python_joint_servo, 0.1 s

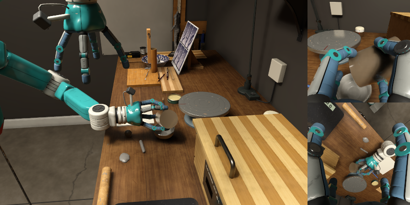R joints 121 15 -76 63 117 -97 -15, 412 78 1161, 0 0 -100, 0 100 0, 126, tips 0 -73 123, 72 0 123, 0 72 123, -72 0 123. L joints 26 43 -47 103 135 54 50, 588 277 912, 100 8 -1, 6 -68 73, 81, tips 0 41 123, 13 0 123, 0 -53 123, -58 0 127. Torso joints 439. Camera 512 -424 1339, 5 87 -49, 100 -7 -2
right.servo_j([2.108, 0.269, -1.322, 1.095, 2.043, -1.697, -0.268])
right.gripper.move(0.126)
right.move_thumb(0.000, -0.073, 0.123)
right.move_index(0.072, 0.000, 0.123)
right.move_middle(0.000, 0.072, 0.123)
right.move_ring(-0.072, 0.000, 0.123)
left.servo_j([0.453, 0.750, -0.824, 1.800, 2.359, 0.951, 0.871])
left.gripper.move(0.081)
left.move_thumb(0.000, 0.041, 0.123)
left.move_index(0.013, 0.000, 0.123)
left.move_middle(0.000, -0.053, 0.123)
left.move_ring(-0.058, 0.000, 0.127)
torso.move(0.439)

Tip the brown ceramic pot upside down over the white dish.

right.servo_j([2.108, 0.270, -1.322, 1.096, 2.043, -1.696, -0.267])
left.servo_j([0.411, 0.725, -0.764, 1.792, 2.331, 0.902, 1.079])
left.gripper.move(0.080)
left.move_thumb(0.000, 0.040, 0.122)
left.move_index(0.002, 0.000, 0.118)
left.move_middle(0.000, -0.054, 0.123)
left.move_ring(-0.038, 0.000, 0.128)
